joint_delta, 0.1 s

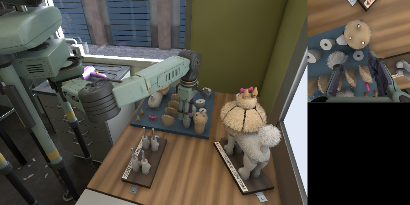R joints 64 106 -87 104 -74 89 80, 707 -89 95, 0 0 -100, -64 -77 0, 52. Torso joints 618. Base. Camera 538 -744 631, 3 82 -57, 99 -9 -7

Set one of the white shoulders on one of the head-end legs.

R501496496503495495501500
